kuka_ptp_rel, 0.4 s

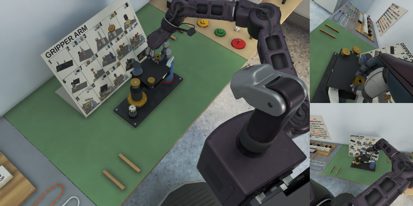R joints 103 31 -110 75 -42 59 120, 540 -48 195, -4 2 -100, 0 100 2, 18, tips 13 23 104, 20 53 106, 5 54 105, -8 35 47, -18 35 43. Torso joints 606. Base. Camera -76 314 1022, 46 -26 -85, -49 -87 0

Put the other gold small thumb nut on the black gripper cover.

PTP_REL {A1 -0.41, A2 -0.09, A3 0.09, A4 -0.51, A5 0.16, A6 0.21, A7 -0.39}
GRIP(2.6)
SET_thumb({thumb_x -1.6, thumb_y -0.4, thumb_z 0.9})
SET_ring({ring_x 0.0, ring_y 1.2, ring_z -0.6})
